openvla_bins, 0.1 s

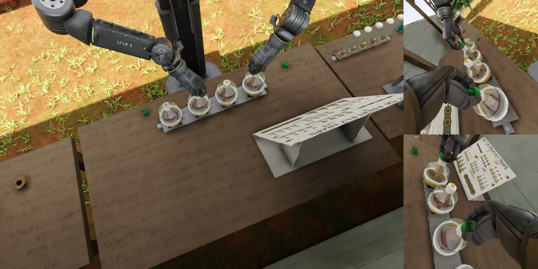R -19 -162 813, 8 37 93, 87 43 -24, 19, tips 13 23 104, 20 55 105, 6 56 105, -8 36 47, -18 35 43. L 212 -252 829, 8 37 93, 86 -50 13, 17, tips 18 -25 104, 20 -54 105, 4 -54 105, -9 -36 47, -18 -35 43. Base. Camera 841, -8 -38 -92

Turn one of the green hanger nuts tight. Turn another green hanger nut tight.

128 128 128 128 131 134 14 128 128 129 128 128 128 128 128 128 128 128 128 128 128 128 128 128 128 128 130 134 5 128 128 128 128 128 128 128 128 128 128 128 128 128 128 128 128 128 128
